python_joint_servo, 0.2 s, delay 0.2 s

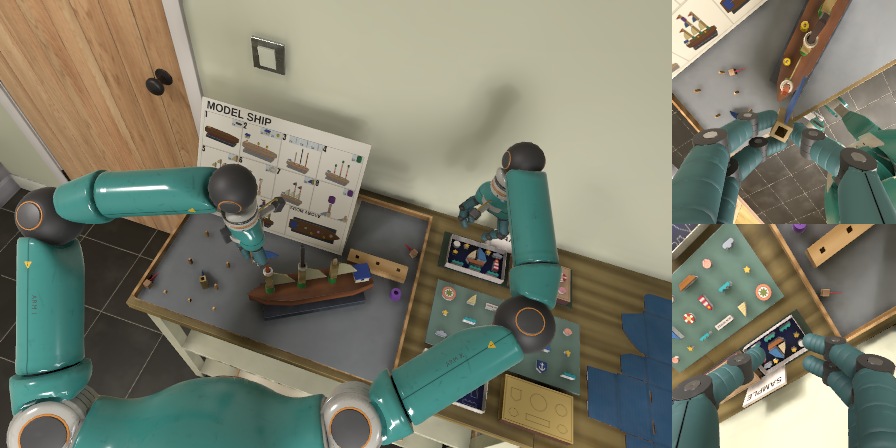R joints 140 96 -101 66 105 -104 -41, 499 -548 1047, 1 1 -100, 78 62 1, 34, tips 0 -26 145, 12 25 146, -12 25 146. L joints 146 40 -69 95 -62 100 -53, 390 -44 1103, 9 -3 -100, -82 -57 -6, 3, tips 0 12 145, 12 -13 147, -12 -4 145. Torso joints 377. Base. Camera -24 -143 1839, 55 -8 -83, -2 -100 8
right.servo_j([2.449, 1.680, -1.760, 1.148, 1.832, -1.819, -0.708])
right.gripper.move(0.034)
right.move_thumb(0.000, -0.026, 0.145)
right.move_index(0.012, 0.025, 0.146)
right.move_middle(-0.012, 0.025, 0.146)
left.servo_j([2.540, 0.705, -1.201, 1.663, -1.090, 1.744, -0.927])
left.gripper.move(0.003)
left.move_thumb(0.000, 0.012, 0.145)
left.move_index(0.012, -0.013, 0.147)
left.move_middle(-0.012, -0.004, 0.145)
torso.move(0.377)
base.move(0.000, 0.000, 0.000)

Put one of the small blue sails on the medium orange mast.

right.move_index(0.012, 0.025, 0.147)
left.servo_j([2.534, 0.637, -1.218, 1.556, -1.106, 1.756, -0.974])
left.gripper.move(0.000)
left.move_thumb(0.000, 0.003, 0.141)
left.move_index(0.012, 0.001, 0.141)
left.move_middle(-0.012, -0.004, 0.146)
